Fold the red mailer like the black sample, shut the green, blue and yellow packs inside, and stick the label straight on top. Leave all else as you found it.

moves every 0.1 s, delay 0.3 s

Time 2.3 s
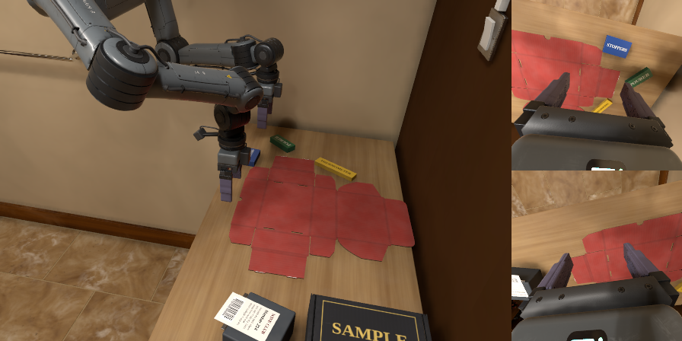C534 R491665466500600500519500598094e448567414 L515652540500600500519500598094e438616584

hold
B500495500
B500482500
B500466500
B500455500
B500452500
B500458501
B500471501
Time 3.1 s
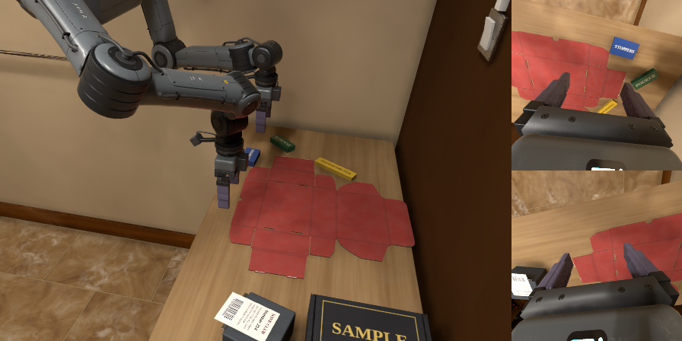C534 R490665456500600500519500598094e446568407 L513652531500600500519500598094e436616577

B500488500
hold
hold
hold
hold
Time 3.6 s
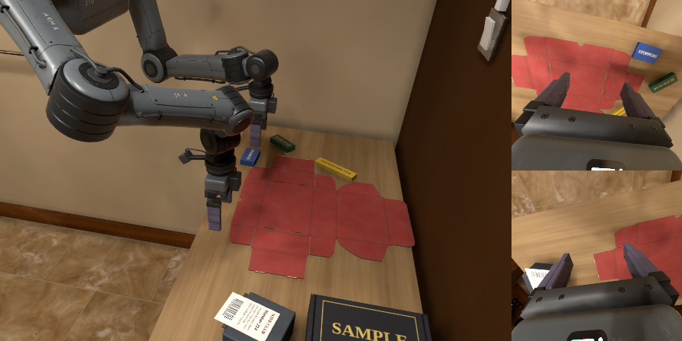C534 R486664440500600500519500598094e443567388 L509652514500600500519500598094e432616558

hold
hold
hold
hold
L503499498500502499500
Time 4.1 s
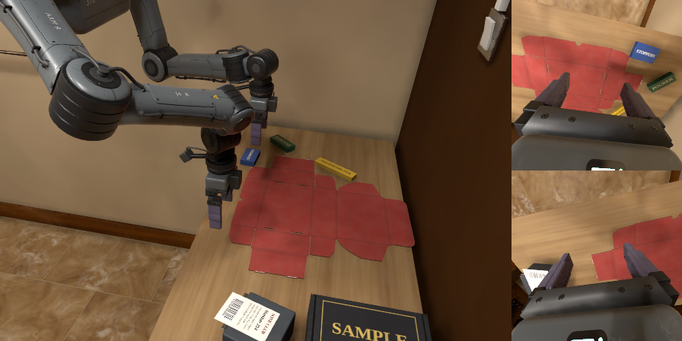C534 R487665441500600500519500598094e443567389 L510652515500600500519500598094e433616559

L509498494500507496500
L517495489501513492500
L525492483501520489500
L532489476502527485500
L536486469503534482500
L538483463505541480500
L538481457507546478500
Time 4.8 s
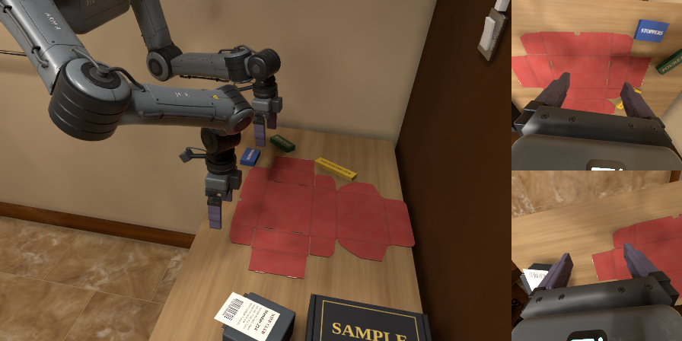C534 R486665441500600500519500598094e443567389 L517650511511599500538496592094e437615559

L536481454509551476500e537484508
L531483453512555476500e537481509
L525487456516557476500e539476509
L520491463518557478500e541472510
L515496473519554481500e540468511
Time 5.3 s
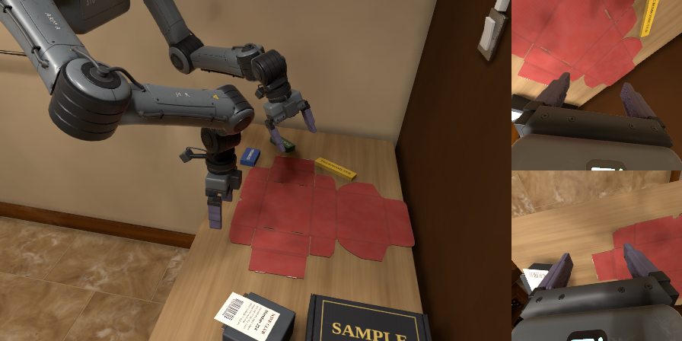C534 R487665441500600500519500598094e443568389 L538641490545589489585461536094e455608563

L513501487519548484500e538465512
L513504501519541487500e536462513
L516505516519535491500e533460513
L519504530520530495500e530458513
L521503542520525498500e526458513
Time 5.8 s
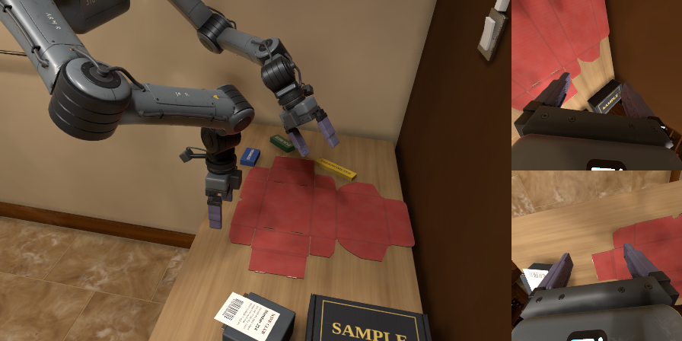C534 R487664441500600500519500598094e443567389 L549638473553578466550439439094e477592569

L522501551519521500500e522458513
L522498557518517502500e518459513
L521493561517514503500e515461513
L519489561516510504500e511464512
L517487559514507505500e508469509
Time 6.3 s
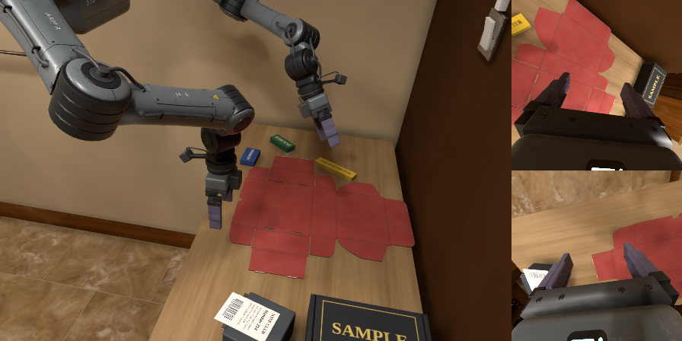C534 R487664441500600500519500598094e443567389 L559640491541586470501467406094e492569577

L513486553511505505500e506472509
L510485547509503505500e504475508
L507486539507502504500e502480508
L505489529505501503500e501485506
L503493519504500502500
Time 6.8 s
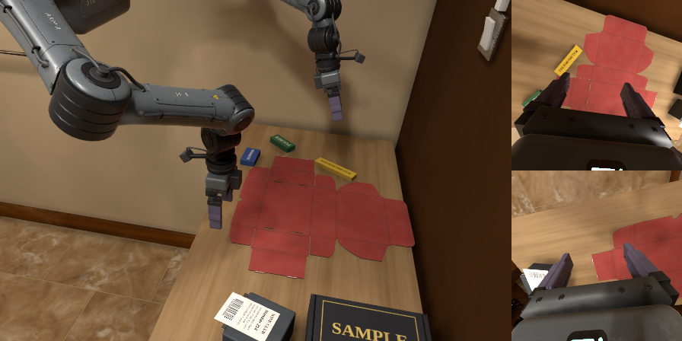C534 R487665441500600500519500598094e443568389 L567634524529595488485492401094e497551584

L502496510
hold
hold
hold
hold
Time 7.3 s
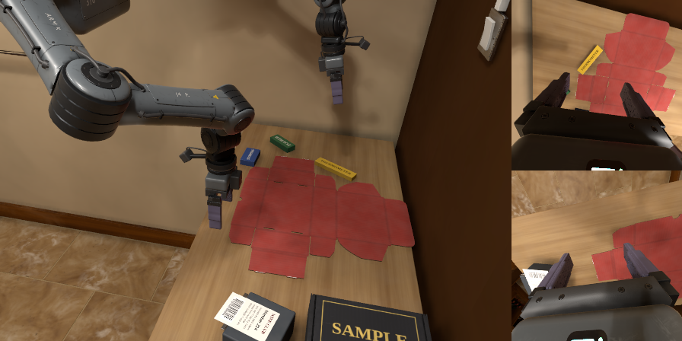C534 R487665441500600500519500598094e443568389 L570628539524597496483500401094e498544587

R503499501500498500500
R508498502500495499500
R515497504501492498500
R521495506501489497500
R527492508501485495500
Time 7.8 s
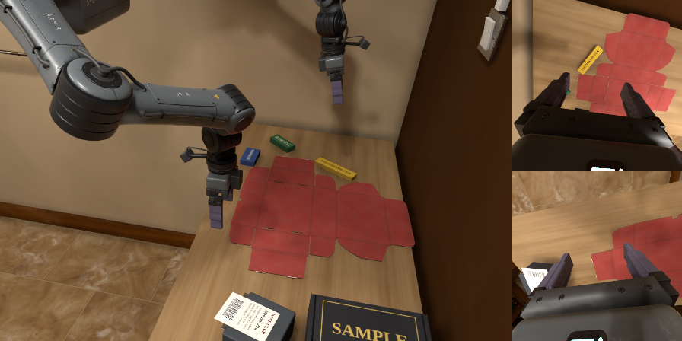C534 R487664441500600500517500599094e443567389 L570628539524597496483500401094e498544587

R532490510501482494500e511498509 L500500500
R536488511501479494500e512498511
R540486513501477493500e515496513
R543483514500475492500e516495514
R544481516499473491500e517494516
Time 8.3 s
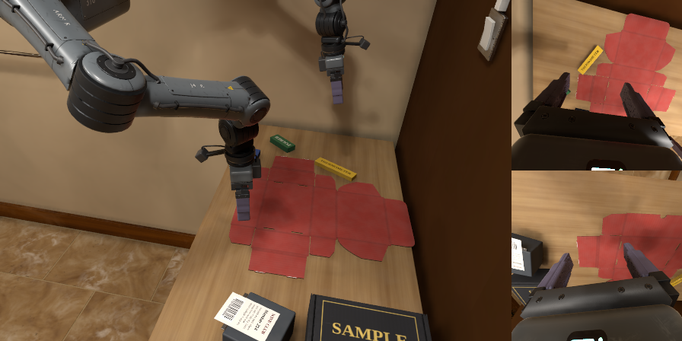C534 R501660446508600503489497599094e448566393 L570628539524597496483500401094e498544587

R545479517498472491500e516493516
R545477518497472490500e517492517
R543476518497472490500e515492516
R541475518497473489500e514490515
R538475517496474489500e514491516
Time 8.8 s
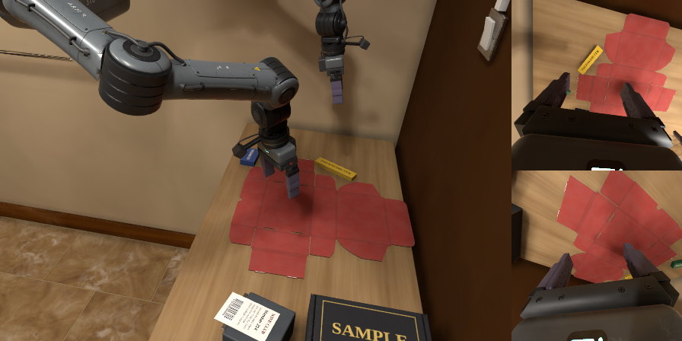C534 R525650455520598509443504582094e457563401 L570629539524597496483500401094e498544586

R535476516495476490500e512492516
R530478515495478491500e511493515
R527479513495480491500e509493513
R522482511496483492500e507494510
R518485509496487494500e505496509
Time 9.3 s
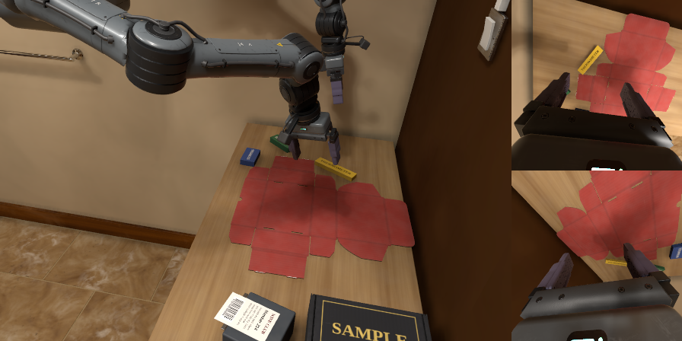C534 R546637465532593516413522544094e464558411 L570628539524597496483500401094e498544586

R513488507497490495500
R508492506498493497500
R504497502499497498500
R502499501
R500500500500500500500
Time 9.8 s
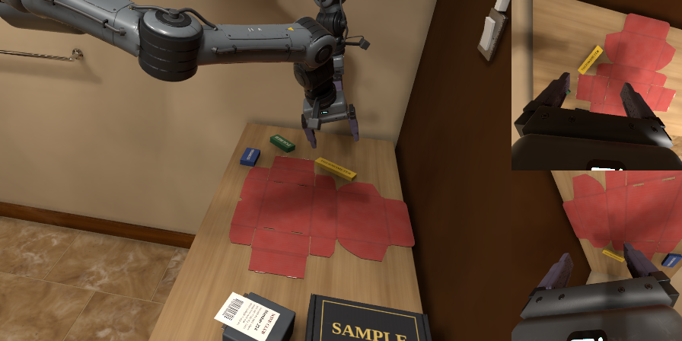C534 R556628471539590519408536518094e468555417 L570628539524597496483500401094e498544586

R500500500
hold
L500501500
R500504500e500505500 L500504500e500504500
R500510500e500511500 L500510500e500509500
R499516500e500516500 L499515500e500515500
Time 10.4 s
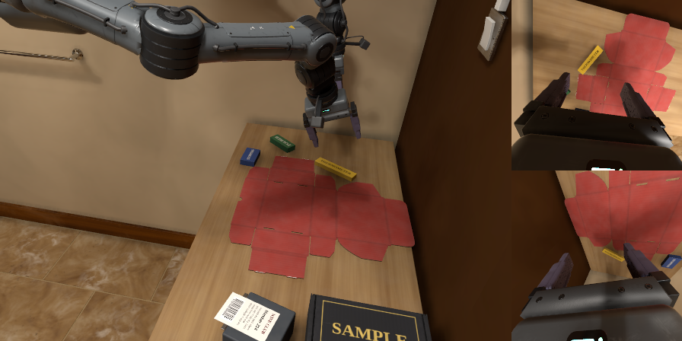C534 R557628471539590520408537516094e468554418 L570628539524597496483500401094e498544586

R500519500e500519500 L500519500e500519500
R500524500e500522500 L500524500e500523499
R500527500e500524501 L500526500e500524499
R500525500e500523501 L500525500e500523499
R500521500e500521500 L500522500e500521500
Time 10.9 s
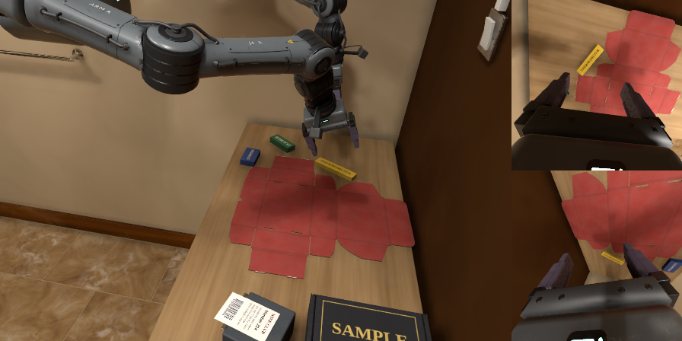C534 R557636471539590520408537516094e468561418 L570637539524597496483500401094e498550586

R500520500e500521500 L500520500e500521500
R500519500e500520500 L500519500e500520500
R500520500e500519500 L500519500e500519500
R500519500e500519500 L500519500e500519500
R500517500e500518499 L500518500e500518500
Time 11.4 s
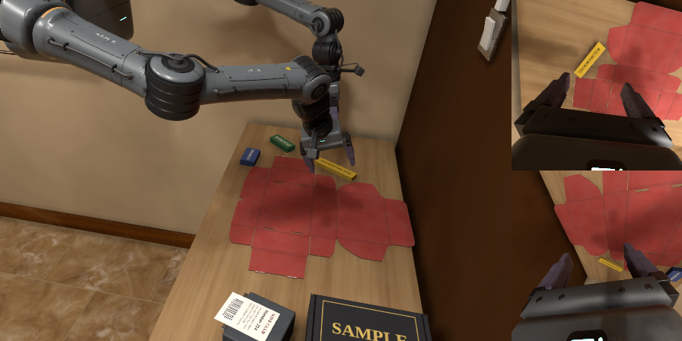C534 R557649471539590520408537516094e468573418 L570649539524597496483500401094e498562586

R500518500e500519499 L500519500e500519500
R500521500e500521500 L500521500e500521500
R499522500e500521500 L499521500e500521500
R500519500e500520500 L500519500e500520500
R500520500e500520500 L500519500e500520500
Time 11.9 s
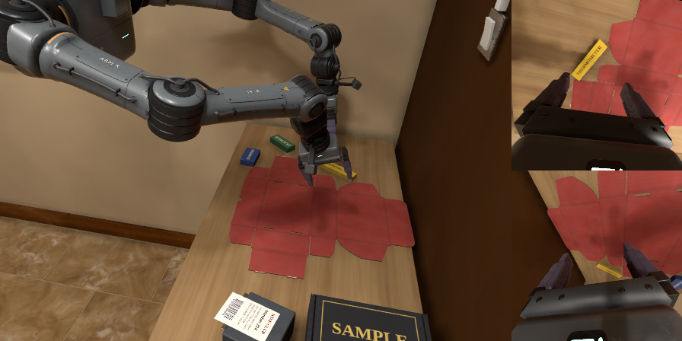C534 R557659471539590520408537516094e468584418 L570660539524597496483500401094e498573586

R500519500e500519500 L500519500e500519500
R500518500e500518500 L500518500e500518500
R500517500e500518500 L500517500e500518500
R500515500e500517499 L500515500e500516500
R500510500e501513499 L500511501e500513501
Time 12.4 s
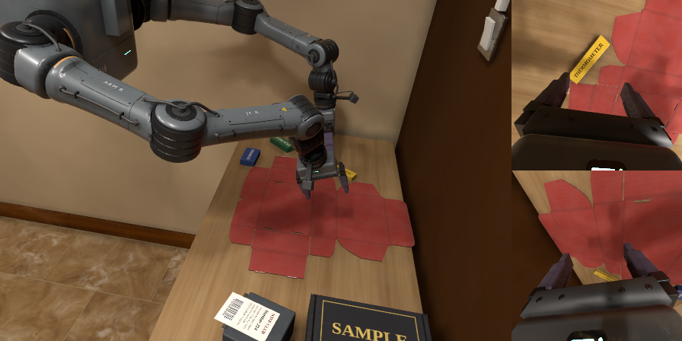C534 R557670471539590520408537516094e468595418 L569671539524597496483500401094e498584586

R500504500e501506499
hold
hold
hold
hold
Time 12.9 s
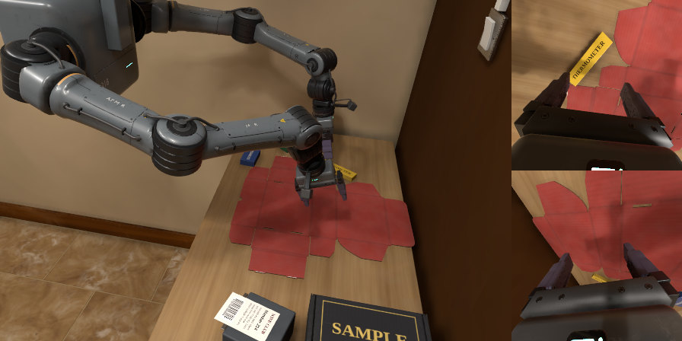C534 R557676471539590520408537516094e468603417 L569677539524597496483500401094e498592587

R500506500500500500460 L500506500500500500460
R500510500500500500460 L500510500500500500460
R500512500500500500460 L500512500500500500460
R500512500 L500512500
R500512500500500500460 L500512500500500500460
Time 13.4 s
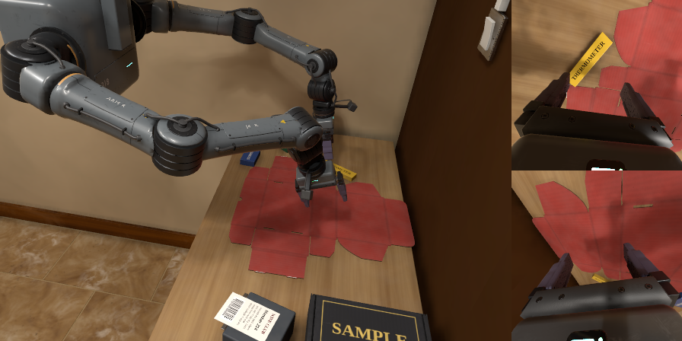C534 R557677471539590520408537516094e468603418 L570678539524597496483500401094e498592586

R500512500500500500460 L500512500500500500460
R500511501500500500460 L500511500500500500460
R500511501500500500460 L500511500500500500460
R500512501500500500460 L500512500
R500512500500500500468 L500512500
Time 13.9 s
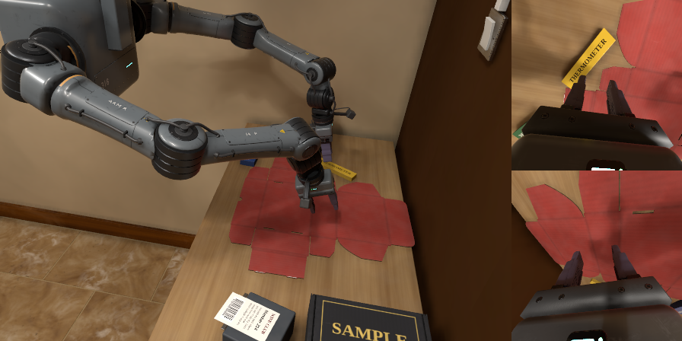C534 R557684471539590520408536516053e468606419 L570685539524597496483500401033e498595585

R501511500 L500512500
R501512499 L500512500
R500520500 L500515500
R499526500 L500517500
R499521501 L500516500
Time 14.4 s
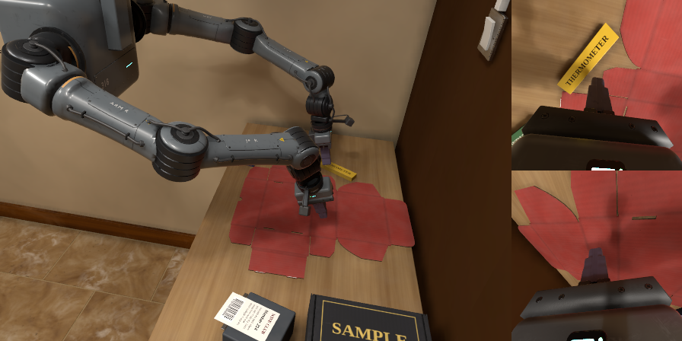C534 R557690471539590520408536516000e468609421 L570691539524597496483500401000e498599583

R500512500 L500514500
R501507500 L500511500
R500508500 L500508499
R500508500 L499505495
L498503491
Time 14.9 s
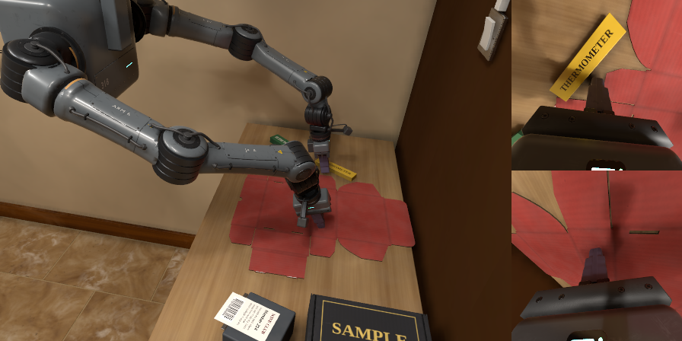C534 R557699472539590520408536516000e467613425 L570699539524597496483500401000e497603580

L498501490
R499508500 L498499492499501501500
L498493493
L498486492497501500500
L497481488491502501500
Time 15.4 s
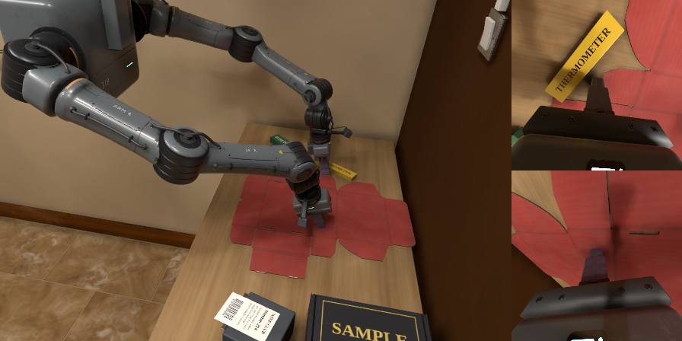C534 R557699472539590519408537516000e467613425 L570700538524597497484501401000e497604578

L496479484485504503500
L495480479482505504500
L493484473481505504500
L491491465485504503500
L489498458490503502500
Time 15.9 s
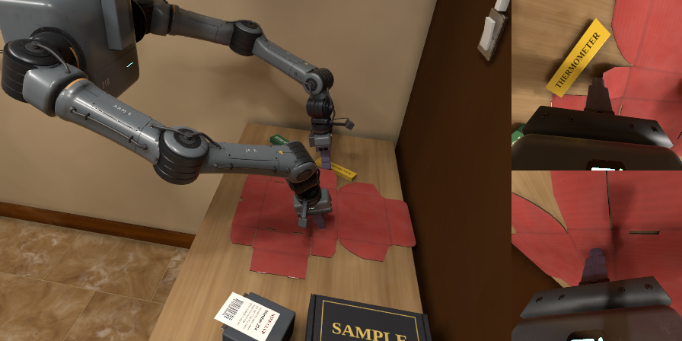C534 R558699471539590519408537516000e467613425 L569692535521596483480487403000e497601584

L489505456
L493506466500499500500
L494513472504498499500
L494519476507498498500
L495522483509498498500
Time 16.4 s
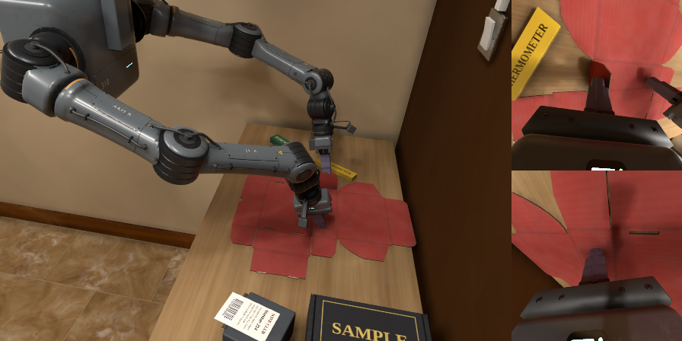C534 R558699471540590519408537516000e467613425 L566689516517592465476469408000e497603583

L497520490510498498500
L498512496
L499504499502499500500
L499503500
hold
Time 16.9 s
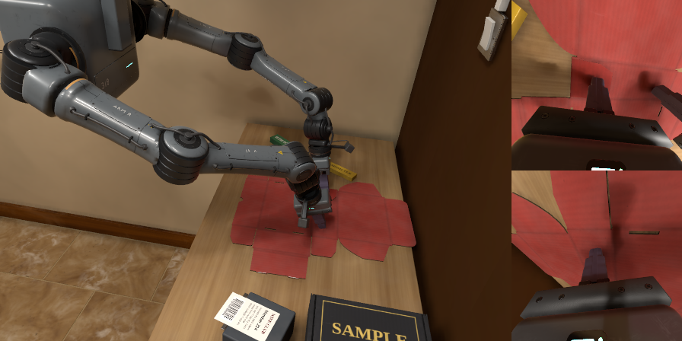C534 R558699471540590519408537516000e467613425 L564698506520596479479484404000e497606566

L499500500500500499540
L499483498502499499540
L500463498504499499540
L503455504506498499540
L505462514507498499540
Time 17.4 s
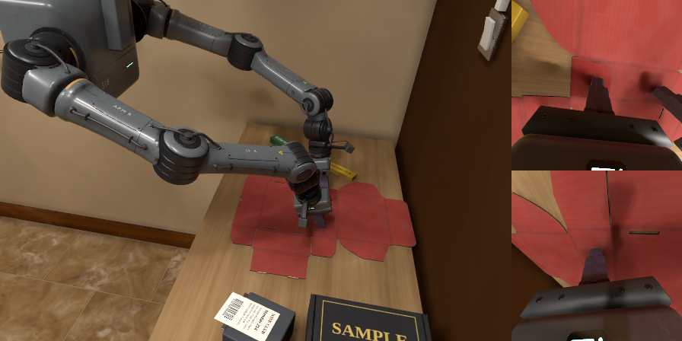C534 R558699471540590519408537516000e467613425 L564697506520596481480485403000e497606565

L507482525507498499537
L509504532507498499500
L505521523
L501531508
L499536501501500500500
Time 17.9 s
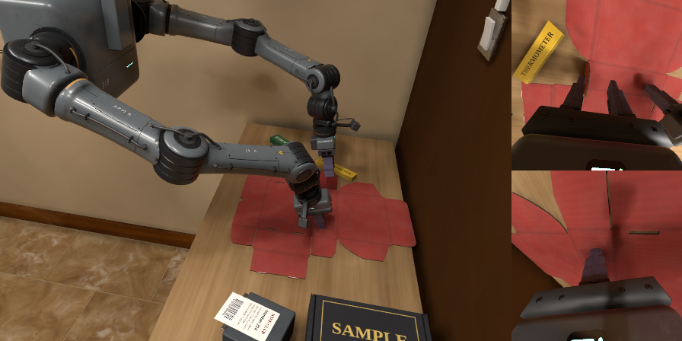C534 R558699471540590519408537516000e467614425 L567681513523597493483497402049e499595567

L499533499
L499521500
hold
hold
hold
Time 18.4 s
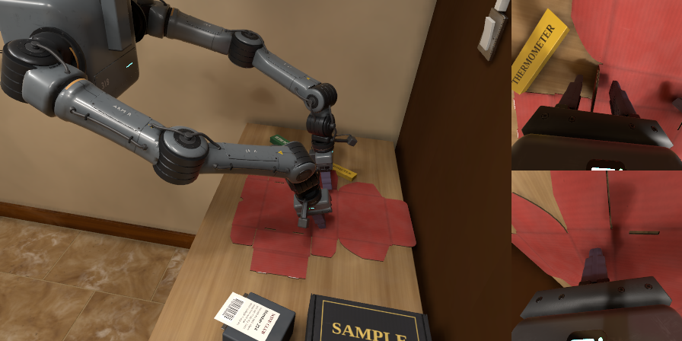C534 R558699471540590519408537516000e467613425 L568697517523597496483500401050e498603563

hold
hold
L499500501
L499501502
hold
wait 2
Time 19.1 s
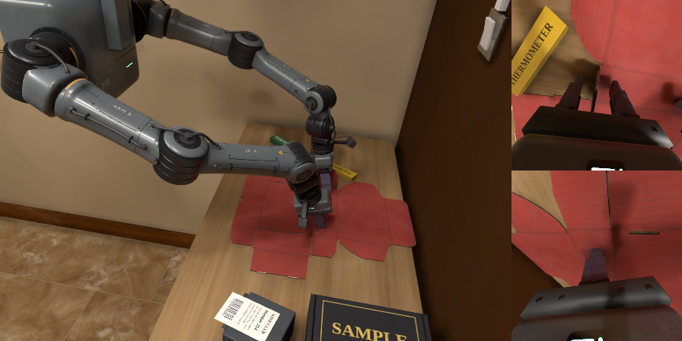C534 R558699471540590519408537516000e467613425 L568697517523597496483500401050e497604562

L499500500500500500460
L499500500500500500460
L499500501500500500460
hold
L499501501500500500460
L499501500500500500468
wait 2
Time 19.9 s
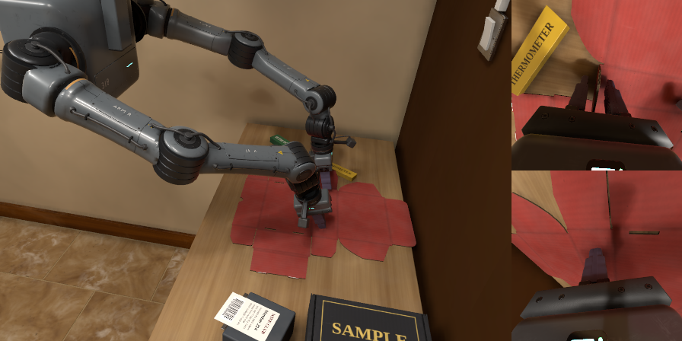C534 R558699471540590519408537516000e467613425 L568697517523597496483500401025e497604563

hold
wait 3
R499486500
R500463500500499501500 L499500499
R503447499499495501500 L497500493
R500448496497490503500 L494500486500501500500
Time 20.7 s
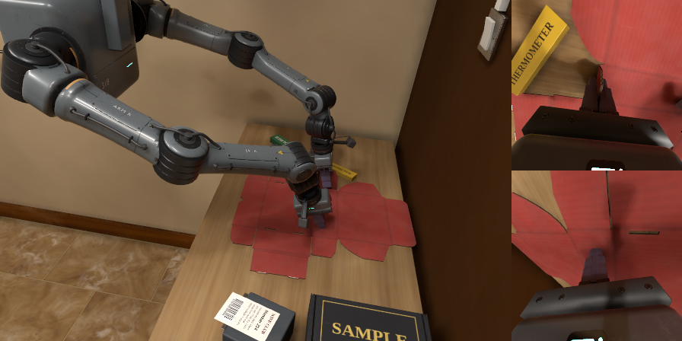C534 R557699471539590519408537516000e467613425 L568697517524597496483500401007e497604563

R493456488494483503500 L492500483
R486468478491477503500e501469485 L492500484500501500500
R480484467489474503500 L491501484500502500500
R477496461488473502500 L492501484
R474503459488473502500 L492500483500501500500
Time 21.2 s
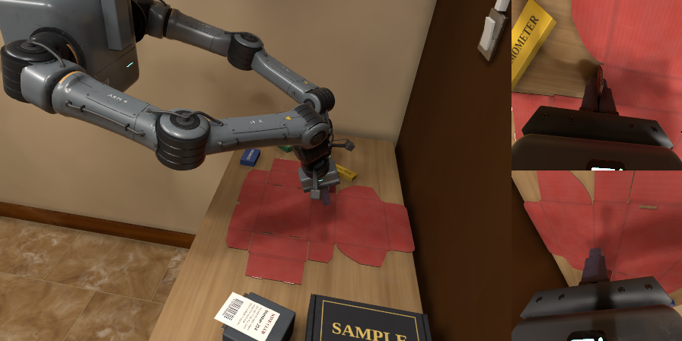C534 R556674468533592520406534495000e470601419 L565697511524597496482500402007e497604560

R475503458488472502500 L491500483500502500500
R476502458487472502500 L491500484500502500500
R476502458487473502500 L491500485500502500500
R475502458488472502500 L490500486500502500500
R476502458488472501500 L488501486500503500500
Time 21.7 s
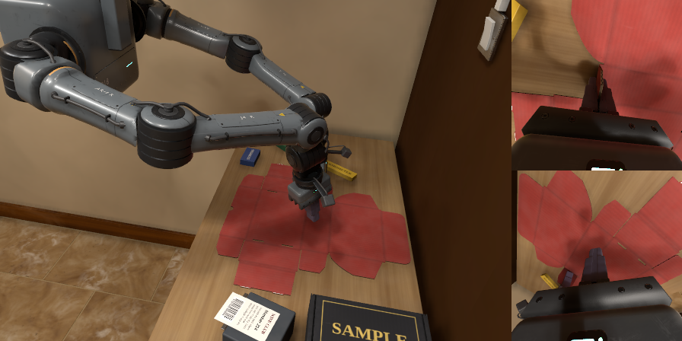C534 R544672445521597512423524442000e465591406 L561697502524597495479500402007e496604555

R477502458487473501500 L485501489500504500500
R478502461488474502500 L485500494500504500500
R487501477493484501500 L490500498
R496501492
L501500501500501501500
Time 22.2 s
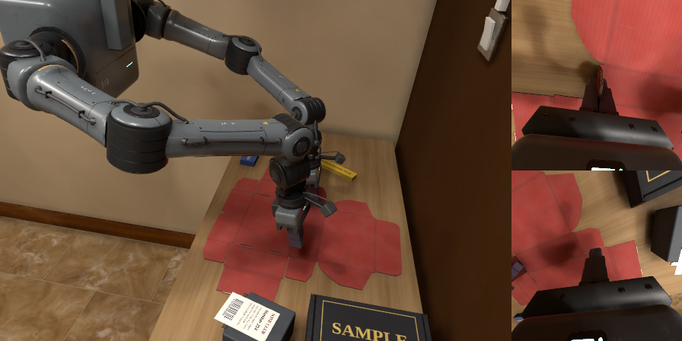C534 R531673422517599498463504407000e457586394 L554697495523597494474500403007e496605553

L501500501
R500500501
hold
hold
hold
L501500500
